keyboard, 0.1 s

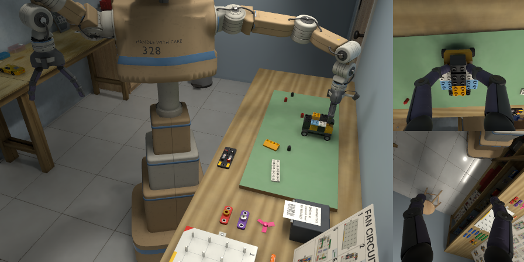R -433 489 909, 0 100 0, 99 0 16, 126, tips 0 -74 146, 0 74 147. L 588 779 1234, -2 100 1, -35 0 -94, 30, tips 0 23 145, 0 -24 146. Base. Camera 892, 0 57 82, 100 0 0

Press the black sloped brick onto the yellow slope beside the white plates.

L> z6 thumb 0 1 0 index 0 -2 0
